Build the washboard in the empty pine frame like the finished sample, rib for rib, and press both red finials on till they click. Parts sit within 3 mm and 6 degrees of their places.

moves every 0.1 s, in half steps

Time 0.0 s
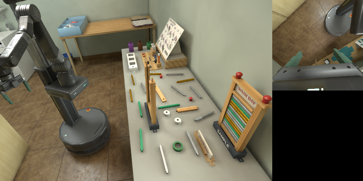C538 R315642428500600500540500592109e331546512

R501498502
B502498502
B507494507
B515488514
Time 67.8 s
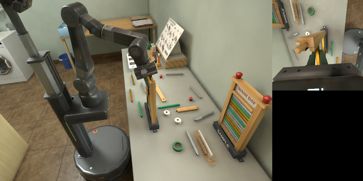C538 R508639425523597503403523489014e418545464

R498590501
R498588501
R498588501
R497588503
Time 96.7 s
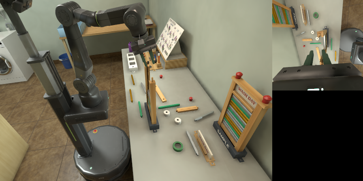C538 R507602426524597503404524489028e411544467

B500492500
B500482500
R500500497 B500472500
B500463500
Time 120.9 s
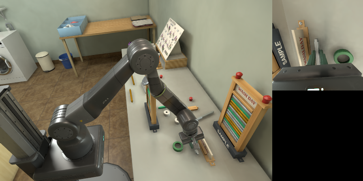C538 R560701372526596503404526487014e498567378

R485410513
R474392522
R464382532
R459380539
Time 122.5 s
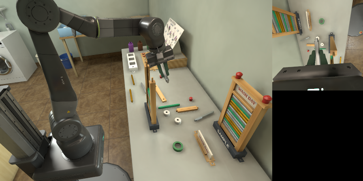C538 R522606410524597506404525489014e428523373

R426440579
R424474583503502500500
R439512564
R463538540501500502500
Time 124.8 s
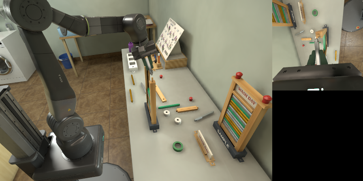C538 R507608426524597507404524490014e421522372

R500532500
R501536502
R500528503
R497522500
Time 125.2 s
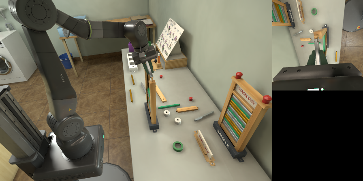C538 R508615426524597507404524490014e423522374

R497516497
R500510494
R501508492
R501506492497500500500
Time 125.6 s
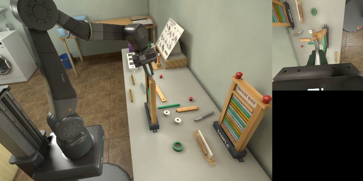C538 R508618425524597507404524490014e424522375

R499504496494500500500
R500504500494500500500
R498504501496500498500
hold
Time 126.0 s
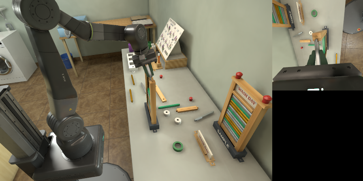C538 R508619426525597503404525489014e425523376

hold
hold
R500522497
R499546498
R500570500
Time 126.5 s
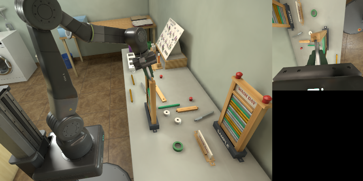C538 R508624426525597503404525488014e426523378

R500584500
R499594498
R499596498500500500500
R499588498
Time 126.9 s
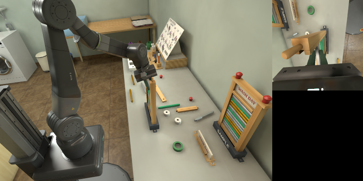C538 R508643426524597503404525489014e435526386

R500576500
R499554498
R499536498500500500514
R499516498
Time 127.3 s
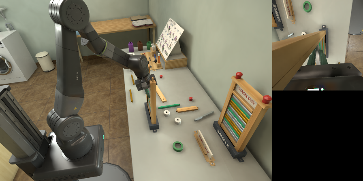C538 R508656426524597502404525489014e441530393

hold
hold
hold
hold
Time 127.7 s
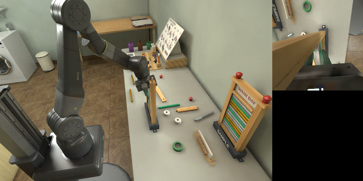C538 R508657426524597502404524488028e442530394

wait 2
R499472498
R494444502
R469432522
R440440547
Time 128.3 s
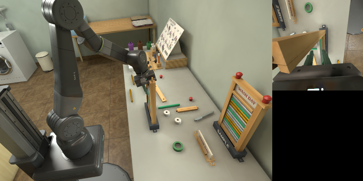C538 R505647428524597503404525489028e436527389

R420470570
R411504584
R414536589
R422556593
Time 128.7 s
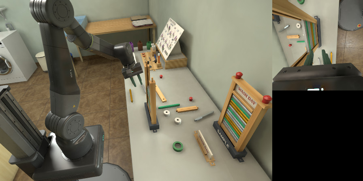C538 R488646445525597502404525488028e428527394

R432568592
R439576591
R445582591503498500500
R448586589
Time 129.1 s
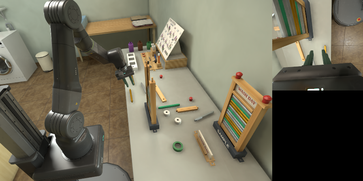C538 R474662465525597502404525488028e428535413

R452580582502500499500
R459572571502500499500
R471556552
R482540531
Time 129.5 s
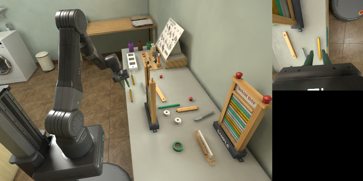C538 R466677480526597502404526488028e425546430

R492520515
hold
hold
hold
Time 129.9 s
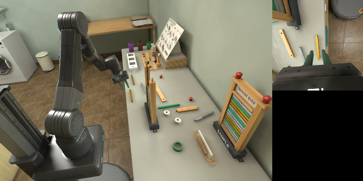C538 R465680482526597503404526488028e425548433

R500500497
R500504497
R507522499
R514546501500498500500
R520570501
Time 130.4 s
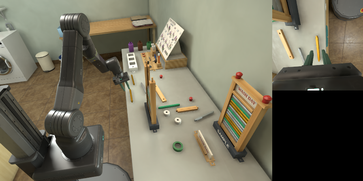C538 R466685483526597503404526488028e427552436

R523582501502498499500
R521578503
R517564501
R513546499
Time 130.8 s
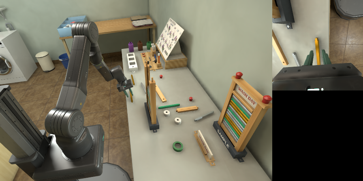C538 R470701483526596504404526487028e432563446

R509530498
R504514499
R502504499
hold
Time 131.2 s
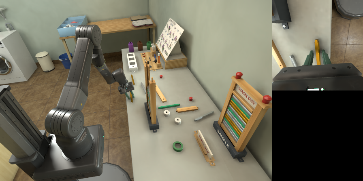C538 R472705483526596504404526487028e434567448

R499498498500500500472
hold
hold
hold
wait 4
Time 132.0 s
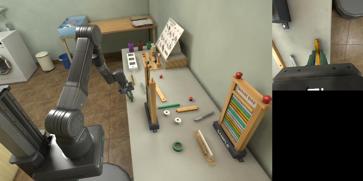C538 R472705483526596504404526487014e434567448

R500474497
R502444496
R507412486
R513392475
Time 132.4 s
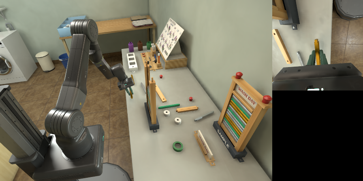C538 R473692482526596504404526487014e432559442

R518380466
R522378459
R527380455501500502500
R530380452
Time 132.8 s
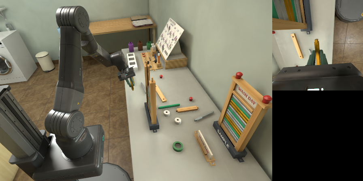C538 R478666473525597505404526487014e431541423

R530382449500502500500
R527382449500502500500
R529382451
R530382449
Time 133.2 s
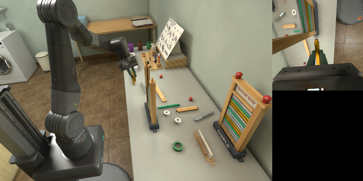C538 R484641463525597505404525488014e428530402

R532382448501502502500
R532384445
R535386443
R538392437502500499500
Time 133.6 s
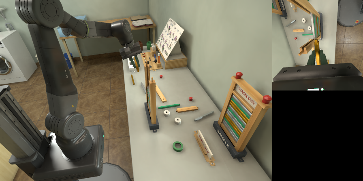C538 R491617451524597506404525489014e423524384

R543400428
R551414418
R558444409500502500500
R560478407
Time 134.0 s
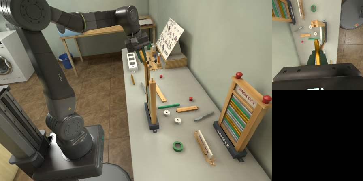C538 R502601433524597507404525489014e420522373

R546512428
R527536455500500500500
R513538481
R505526493
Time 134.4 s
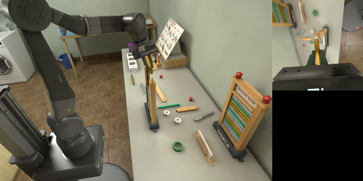C538 R508608425524597507404525489014e421522372

R499512498
hold
R499500498
hold
R500502500
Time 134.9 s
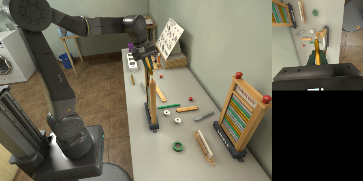C538 R508609425524597507404525489014e421522372

R500516500
R498530501501502502500
R498532501
R498528501
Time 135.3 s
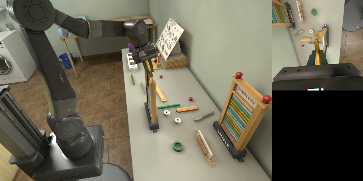C538 R508614426524597507403524490014e423522374

R498522501
R499516498
R500512494499500498500
R501508492497500500500
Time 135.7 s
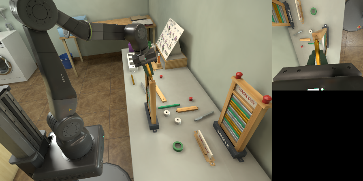C538 R508618426524597507404524490014e424522375

R499504493497500500500
R499502496494500500500
R499504498494500500500
R500504500
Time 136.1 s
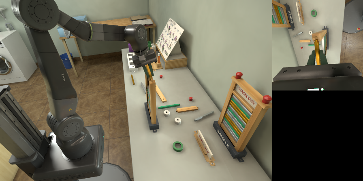C538 R508619425524597504404524489014e425522376

R500504497497500500500
hold
R499500498
R499498498
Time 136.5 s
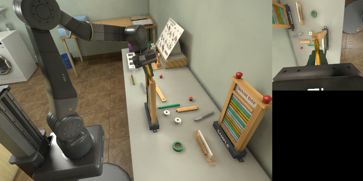C538 R508620425524597502404524489014e425523376

R499502498
R500518497
R500538497
R499560498
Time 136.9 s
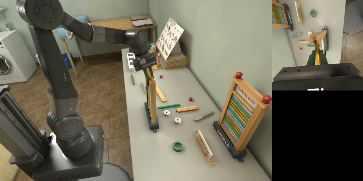C538 R508625425524597502404524489014e427523378

R499578498
R499588498
R500586500
R499576498
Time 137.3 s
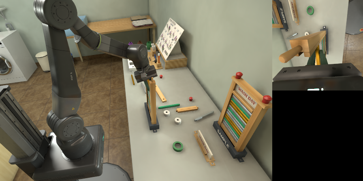C538 R508643426524597502404524489014e434526386

R499564498
R499548498
R499532498502500499514
hold
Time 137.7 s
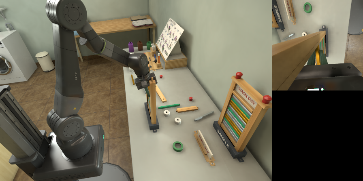C538 R508653425524597503404524489014e440529391

R499502498
hold
hold
R499498498
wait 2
R499474498
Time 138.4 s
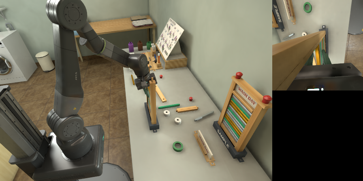C538 R508653426524597503404524489028e440529391

R496448501
R479432521
R459434544
R436454570
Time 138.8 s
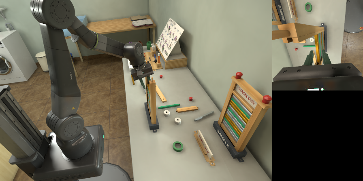C538 R502639432525597503404525489028e432525386

R422482584
R422506596
R428520600
R439530607
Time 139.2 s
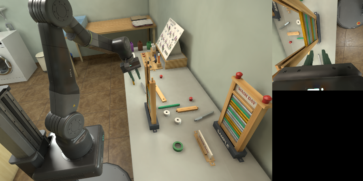C538 R486641453525597502404525489028e427526393

R448538610501498502500
R457544612
R465546611
R470548611500498500500
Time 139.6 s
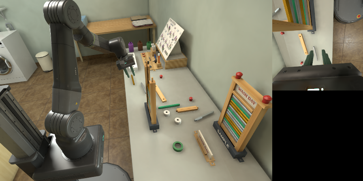C538 R477650477524597502404525488028e427534411

R475550610
R479552612502498499500
R480554611
R482554612503498500500
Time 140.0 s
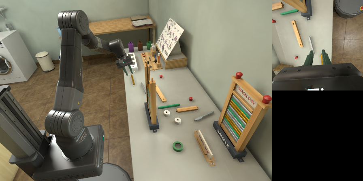C538 R473661501525597502404525487028e427547431

R482554612503496500500
R483554611
R483554608502498499500
R485548601502498499500
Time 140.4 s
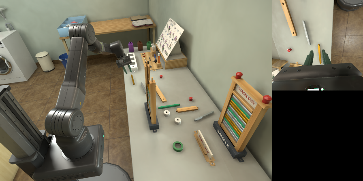C538 R469673525525597503404526486028e426565448

R486542587
R490534562
R496526538
R500512516
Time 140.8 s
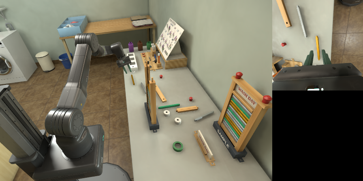C538 R467680537526597503405526485028e425579457

R500504503
hold
hold
R506520500
